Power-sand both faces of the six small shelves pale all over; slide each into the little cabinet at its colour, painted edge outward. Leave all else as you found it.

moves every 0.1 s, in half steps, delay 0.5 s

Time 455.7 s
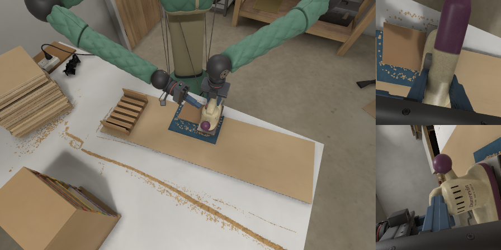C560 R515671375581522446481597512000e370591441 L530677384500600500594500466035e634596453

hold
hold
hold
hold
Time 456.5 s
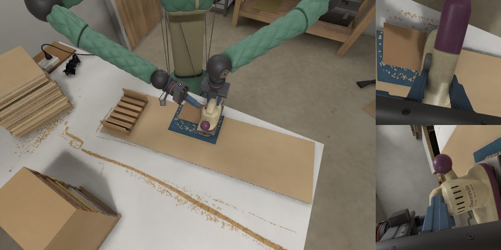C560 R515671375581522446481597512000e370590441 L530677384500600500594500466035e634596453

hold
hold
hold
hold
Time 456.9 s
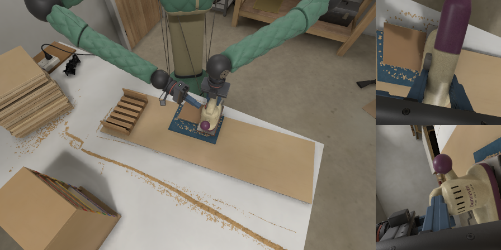C560 R515671375581522446481597512000e370590441 L530677384500600500594500465035e634596453

hold
hold
hold
hold
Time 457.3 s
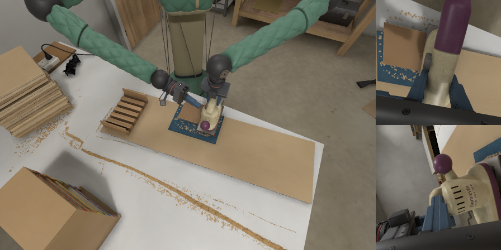C560 R515671375581522446481597512000e370590441 L530677384500600500594500465035e634596453

hold
hold
hold
hold
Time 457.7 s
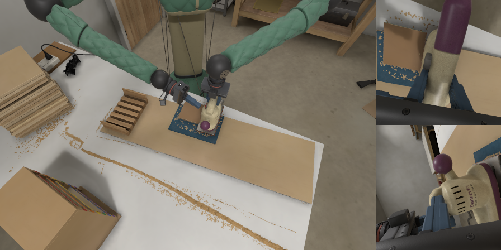C560 R515671375581522446481597512000e370590441 L530677384500600500594500465035e634596453

hold
hold
hold
R500496504 L501506508
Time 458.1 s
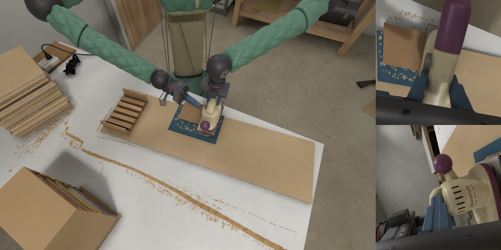C560 R515671375581522446481597512000e370590441 L530677384500600500594500465035e634596453

R496496506 L499506507e488510492
R493496505 L497508508e484510492
R491496506 L493508509e485514491
R491492506 L491508510e484512492
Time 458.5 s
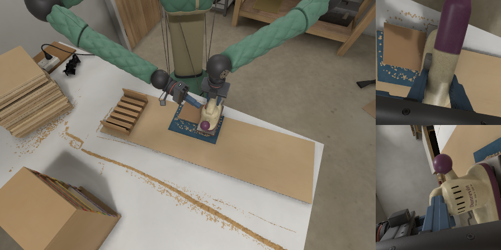C560 R515671375581522446481597512000e370590441 L530677384500600500594500465035e634596453

R491504510 L492508512e484516492
R493490505 L493508509e485512491
R492502507 L493508509e483514490
R490500508 L491508510e485518491
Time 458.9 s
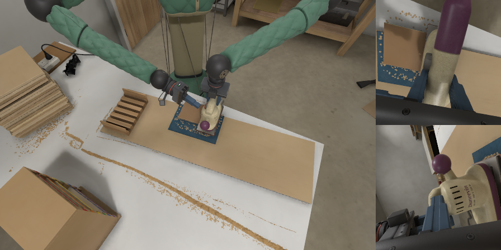C560 R514671375581522446481597512000e368590442 L530677384500600500594500465035e633595453

R491490506 L491506510e484514492
R492498507 L491508510e484514492
R493494505 L493508509e484510492
R493502509 L491508510e483514490
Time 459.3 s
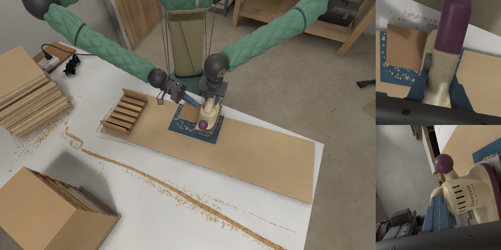C560 R512671376581522446481597512000e367590443 L528677385500600500594500465035e632595452

R492498507 L491508510e483516490
R491496506 L493506509e485516491
R491492504e496510502 L494508507e486516493
R492498507e498512501 L493506509e484516492
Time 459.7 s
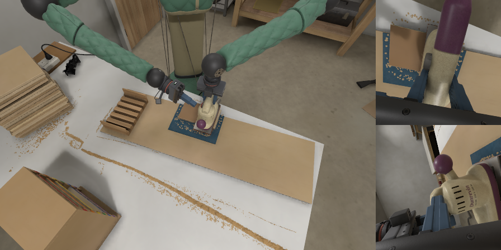C560 R509671377581522446481597512000e364590445 L526677386500600500594500465035e631595452

R494490507e498508501 L491506510e484510492
R493504509e498518501 L492506512e484514492
R492498507e496516502 L492506512e484516492
R492496507e496514502 L491506510e484514492
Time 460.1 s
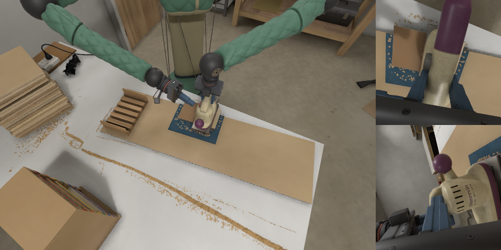C560 R507672378581522446481597512000e362592446 L524677386500600500594500465035e630596451

R492496507e496514502 L493506509e484514492
R493494505e496512502 L491506510e483514490
R493496505e496514502 L493506509e484512492
R492498507e496514502 L491506510e484514492
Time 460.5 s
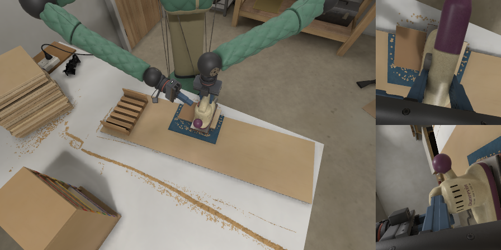C560 R505671379581522446481597512000e360591447 L522677387500600500594500465035e629596450

R491494506e498510501 L490506508e484512492
R492502507 L491506510e484514492
R493494505 L491506510e484514492
R492496507 L491506510e484514492
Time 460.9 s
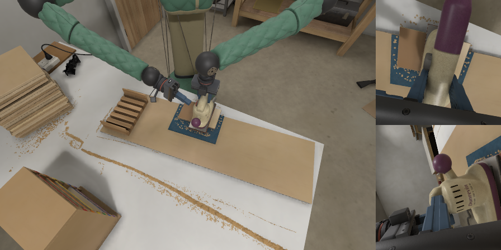C560 R504671380581522446481597512000e359591449 L520677388500600500594500465035e628596450

R492498507 L493506509e484514492
R494494507 L493506509e484514492
R494496507 L493506509e484514493
R494496507 L493506509e484514493
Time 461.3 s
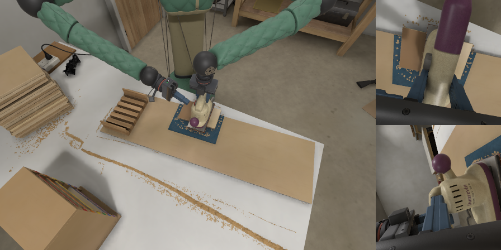C560 R501671380581522446481597512000e357591450 L518677389500600500594500465035e626596449

R494496507 L491506510e484512492
R493502509 L492506512e484516492
R492496507 L493506509e486516493
R493490505 L491506510e484512492
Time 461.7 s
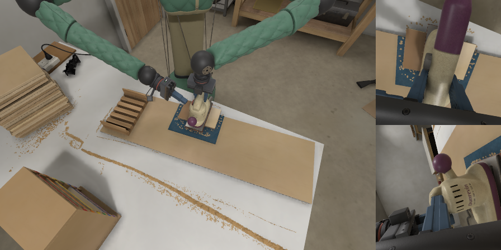C560 R499671381581522446481597512000e355592452 L516677389500600500594500465035e625596448

R492500507 L491506510e484514492
R491496506 L491506510e484514492
R492496507 L491506510e484514493
R492496507 L493506509e484514493
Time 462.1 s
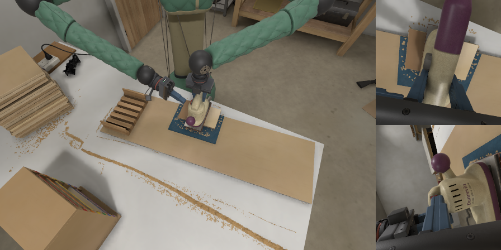C560 R497671382581522446481597512000e353592453 L514677390500600500594500465035e624596447

R494494507 L493506509e484512493
R495502509 L495506509e484514493
R494496507 L493506509e484516492
R491496506 L491506510e484514492
